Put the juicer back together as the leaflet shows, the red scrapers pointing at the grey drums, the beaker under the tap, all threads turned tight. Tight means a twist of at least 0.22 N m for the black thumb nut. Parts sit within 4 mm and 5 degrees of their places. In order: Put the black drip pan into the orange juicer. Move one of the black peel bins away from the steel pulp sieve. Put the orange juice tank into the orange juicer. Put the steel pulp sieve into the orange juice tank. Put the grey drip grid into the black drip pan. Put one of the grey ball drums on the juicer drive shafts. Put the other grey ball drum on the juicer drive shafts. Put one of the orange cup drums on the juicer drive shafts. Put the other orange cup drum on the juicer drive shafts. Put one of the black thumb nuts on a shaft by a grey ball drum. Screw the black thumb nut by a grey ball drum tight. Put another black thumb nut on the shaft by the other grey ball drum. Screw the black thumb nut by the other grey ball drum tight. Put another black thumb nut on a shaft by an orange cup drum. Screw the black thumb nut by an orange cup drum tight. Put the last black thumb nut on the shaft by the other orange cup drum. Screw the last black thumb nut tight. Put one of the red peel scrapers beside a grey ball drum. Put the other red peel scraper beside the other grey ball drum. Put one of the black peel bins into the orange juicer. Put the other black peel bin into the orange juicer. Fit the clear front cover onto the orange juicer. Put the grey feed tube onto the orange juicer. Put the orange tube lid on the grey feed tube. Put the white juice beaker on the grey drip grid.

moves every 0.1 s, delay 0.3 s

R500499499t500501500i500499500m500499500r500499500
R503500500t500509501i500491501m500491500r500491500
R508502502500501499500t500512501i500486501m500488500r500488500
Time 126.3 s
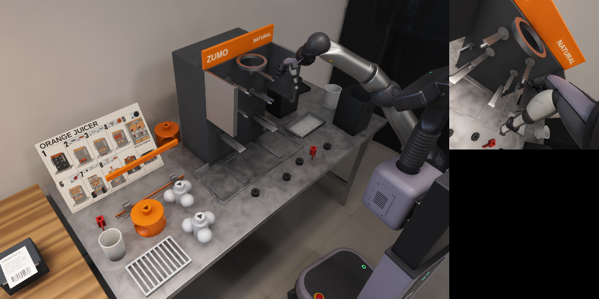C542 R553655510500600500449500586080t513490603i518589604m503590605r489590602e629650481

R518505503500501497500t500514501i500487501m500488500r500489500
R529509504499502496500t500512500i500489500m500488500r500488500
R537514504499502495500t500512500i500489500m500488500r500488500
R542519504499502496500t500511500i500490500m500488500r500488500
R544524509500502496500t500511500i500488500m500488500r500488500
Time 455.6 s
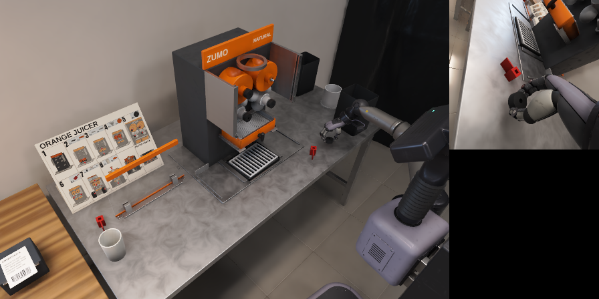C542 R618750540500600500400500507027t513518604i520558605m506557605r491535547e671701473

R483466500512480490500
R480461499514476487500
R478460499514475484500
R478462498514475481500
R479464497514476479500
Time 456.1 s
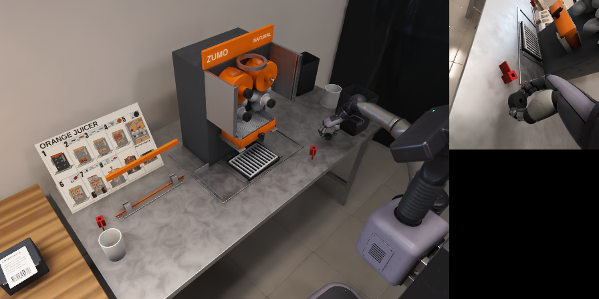C542 R615743540505600508400505494027t513518604i520558605m506557605r491535547e667698474

R479467496513477478500
R480469496513478477500
R481471495513479476500
R481472494513480475500
R482473493513481475500
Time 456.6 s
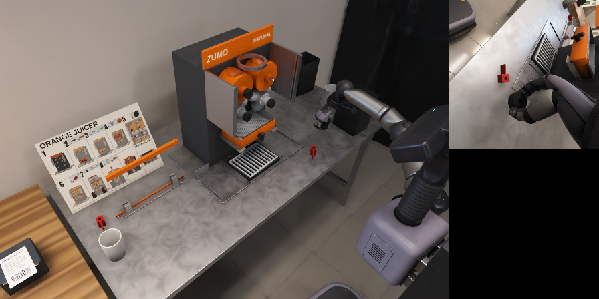C542 R607729541523592532413534464027t513518604i520558605m506557605r491535547e655688476

R482474493513481474500
R482475492513481474500t500514497i499493499m499492497r500501500
R483476491513482474500
R484477491513482474500
R485478491513483473500
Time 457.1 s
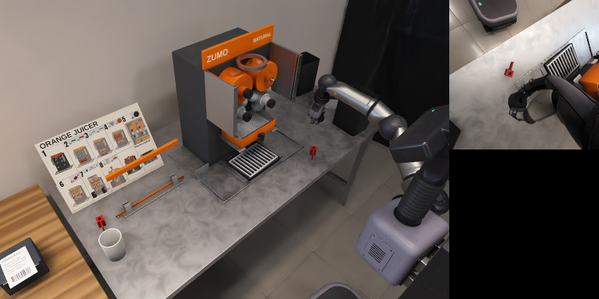C542 R600717540539573556443567452027t513518604i520558605m506557605r491535547e642680474

R485479490513483473500
R484479490513483473500
R485479489513484473500
R486480489513484473500
R486480489513484473500
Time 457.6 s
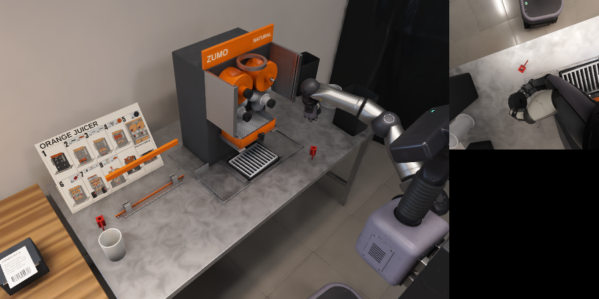C542 R594707538544545577485589457027t513518604i520558605m505557605r491536547e633674471

R487481489513484472500
R487481488514485472500
R487481488514485472500
R487481488513485472500
R487481488513486472500
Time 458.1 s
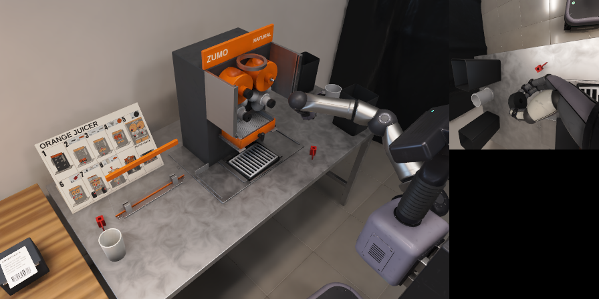C542 R588699534536514592528593475027t513518604i520558605m505557605r491536547e627670467

R487481488513486472500
R487481488513486472500
R487481488513486472500
R487481488512487471500
R487481488512487471500
